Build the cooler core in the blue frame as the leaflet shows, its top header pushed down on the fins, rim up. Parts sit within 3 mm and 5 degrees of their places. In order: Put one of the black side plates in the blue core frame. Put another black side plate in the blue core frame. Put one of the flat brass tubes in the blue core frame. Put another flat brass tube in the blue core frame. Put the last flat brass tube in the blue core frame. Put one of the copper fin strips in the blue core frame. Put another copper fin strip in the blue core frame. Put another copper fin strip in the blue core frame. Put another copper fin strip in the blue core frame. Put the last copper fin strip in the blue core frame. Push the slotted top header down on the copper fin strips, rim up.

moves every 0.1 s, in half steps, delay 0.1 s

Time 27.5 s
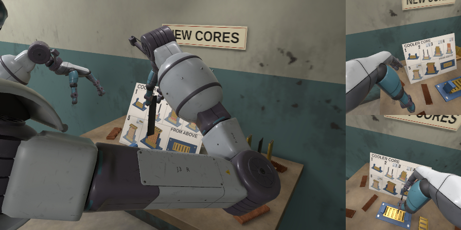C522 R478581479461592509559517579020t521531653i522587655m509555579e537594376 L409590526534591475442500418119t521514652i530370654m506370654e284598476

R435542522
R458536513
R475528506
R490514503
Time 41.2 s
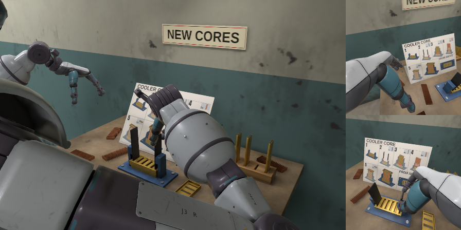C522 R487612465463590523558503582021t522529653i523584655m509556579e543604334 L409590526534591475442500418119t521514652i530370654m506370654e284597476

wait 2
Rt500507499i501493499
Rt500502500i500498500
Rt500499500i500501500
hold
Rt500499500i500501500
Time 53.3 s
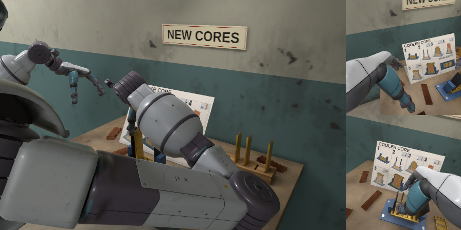C522 R469603478471593521561501579034t521520653i522596655m508554593e539598367 L410590526534591475442500418119t521514652i530370654m506370654e284598476

R559414500e526448491
R588438499500500503500e529460462
R608472497
R615492496501498502500
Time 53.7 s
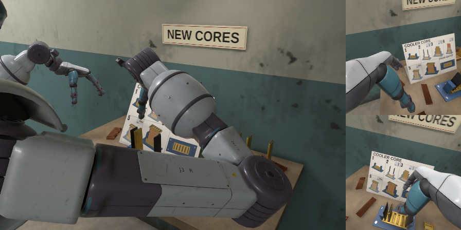C522 R484589478471593521561501579035t521520653i521596655m508554593e545590361 L409590526534591475442500418119t521514652i530370654m506370654e284597476

R616504498
R616504498
R615506499501500502500e516488440
R616506498e515486445
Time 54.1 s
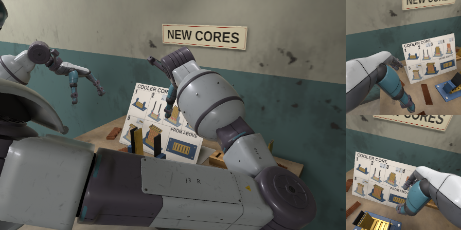C522 R508590478470593521560502580035t521520653i521596655m508554593e548588348 L410590526535591475442500418119t521514652i530370654m506370654e284597476

R618506497e512488452
R616506498e509488461
R615506499503500500500
R616504498
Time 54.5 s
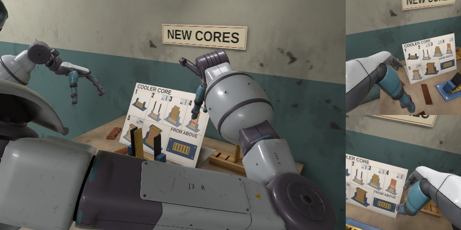C522 R532591478469593521560502580035t521520653i521596655m508554593e551585340 L410590526534591475442500418119t521514652i530370654m506370654e284597476

R615508496501500502500
R614514498
R606532498
R592556498502500499500
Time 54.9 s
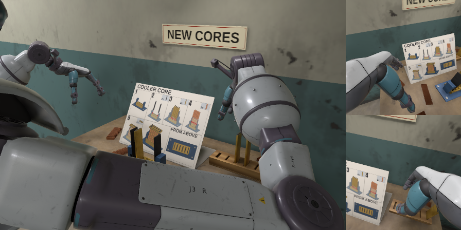C522 R555594478467592522559502580035t521520653i521596655m508554593e551585337 L410590526534591475442500418119t521514652i530370654m506370654e284597476

R565584498502498499500
R539598499e490530483
R516590501e491528484
R503566500e494522487
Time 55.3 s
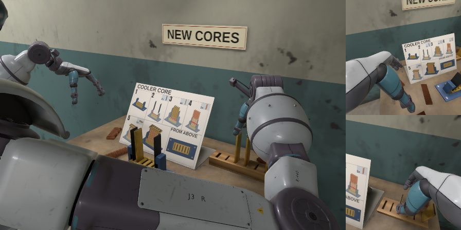C522 R564612478467592522558502581035t521520653i521596655m508554593e549590334 L410590526534591475442500418119t521514652i530370654m506370654e284597476

R497538500
hold
hold
hold
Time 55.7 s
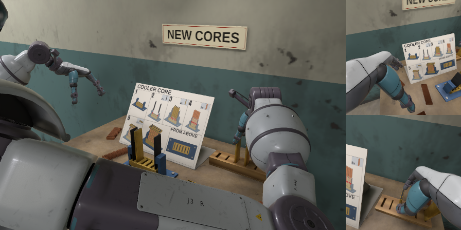C522 R564616478468592522559501581035t521520653i521596655m508554593e549592333 L410590526534591475442500418119t521514652i530370654m506370654e284598476

R500502503t500502500i500498500
R499504506t500506500i500494500
R498504504
Ri501494500
Rt500504500i501494500
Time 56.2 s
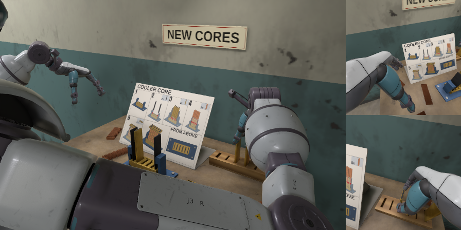C522 R564617478468592522559501581027t522525653i522592655m508554593e549593334 L410590526534591475442500418119t521514652i530370654m506370654e284598476

R500500500500502500500i501494500
Rt500504500i500494500
Rt500504500i501494500
Rt500502499i500497499
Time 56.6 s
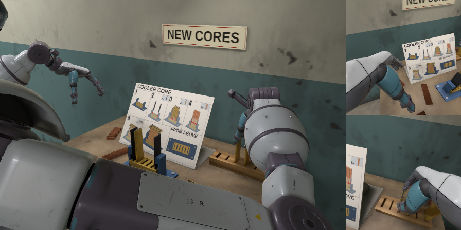C522 R564617478468592522559501580022t522528653i523586655m508554593e549593334 L410590526534591475442500418119t521514652i530370654m506370654e284598476

Rt500506499i501493498m500500498
R500496500t500512498i501489497m500499496
R498474501t501513497i502488497
R493446500t501514497i501488497m500500496
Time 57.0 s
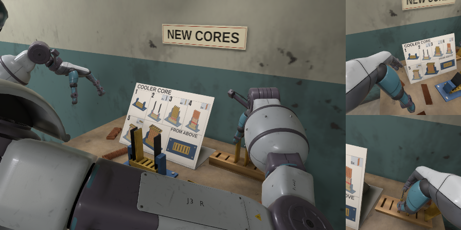C522 R564617478468592522559501580020t521529653i523584654m508554590e549592334 L410590526534591475442500418119t521514652i530370654m506370654e284598476

R474420501i502487497m500500496
R451410500498500501500m500500496
R425416502497498502500m500500496e509468516
R410430501494498502500
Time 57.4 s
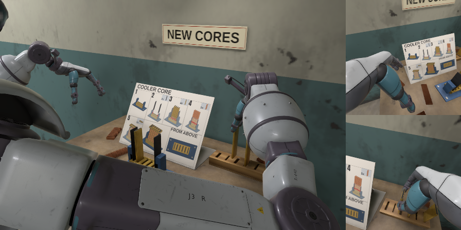C522 R557601478467592522560502580019t521529653i523584655m509554585e550587336 L410590526534591475442500418119t521514652i530370654m506370654e284598476

R400440500m500500496
R395446501495500503500
R395448501m500501497
R395448501495500503500
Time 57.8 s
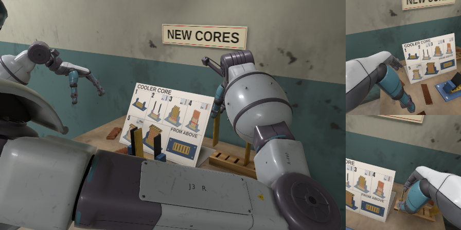C522 R537589478466592519559505580019t521529653i523584655m509554581e551584342 L410590526534591475442500418119t521514652i530370654m506370654e284597476

R394448502495500503500
R394448502493500505500m500501498e498478553
R394448502493498505500e498474556
R395448501495498503500
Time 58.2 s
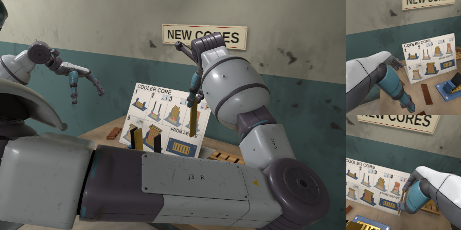C522 R515578478465592517560509580020t521529653i523584655m509555579e550580352 L410590526534591475442500418119t521514652i530370654m506370654e284597476

R395448501495498503500
R395448501495500503500
R394452502495500503500
R394462502495498503500
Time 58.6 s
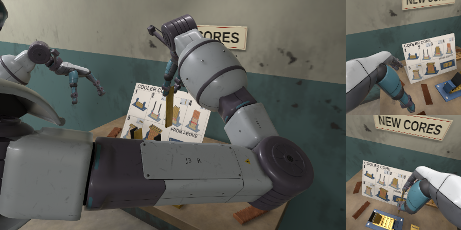C522 R494568478463592514559512579020t521529653i523584655m509556578e547575366 L410590526534591475442500418119t521514652i530370654m506370654e284597476

R402502501495498503500e481494556
R420546501495500503500e482518533
R453588499495500503500e487546502
R481608501e492560479
